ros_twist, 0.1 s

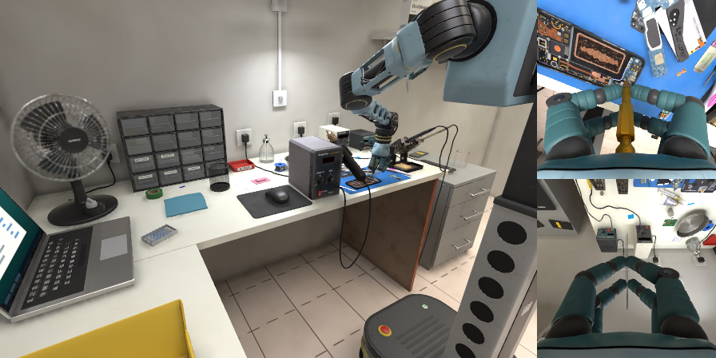R 473 -219 1169, 57 0 -82, 0 100 0, 0, tips 19 -7 130, 19 6 130, -19 9 130, -19 -7 131. L 402 -32 788, 0 0 -100, 43 -90 0, 4, tips 19 10 109, 19 -10 109, -19 -6 107, -19 5 107. Base. Camera -331 857 1214, 82 -42 -39, -46 -89 -2

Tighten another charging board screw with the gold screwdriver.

right_twist: {linear: {x: 0.000, y: 0.000, z: 0.000}, angular: {x: 0.00, y: 0.00, z: 0.00}}
right_gripper: {position: 0.000}
right_thumb: {thumb_x: 0.000, thumb_y: 0.000, thumb_z: 0.000}
right_index: {index_x: 0.000, index_y: 0.000, index_z: 0.000}
right_middle: {middle_x: 0.000, middle_y: 0.000, middle_z: 0.000}
right_ring: {ring_x: 0.000, ring_y: 0.000, ring_z: 0.000}
left_twist: {linear: {x: 0.001, y: 0.043, z: 0.000}, angular: {x: 0.02, y: 0.01, z: -2.05}}
left_gripper: {position: 0.000}
left_thumb: {thumb_x: 0.000, thumb_y: 0.000, thumb_z: 0.000}
left_index: {index_x: 0.000, index_y: 0.000, index_z: 0.000}
left_middle: {middle_x: 0.000, middle_y: 0.000, middle_z: 0.000}
left_ring: {ring_x: 0.000, ring_y: 0.000, ring_z: 0.000}
cmd_vel: {linear: {x: 0.000, y: 0.000}, angular: {z: 0.00}}
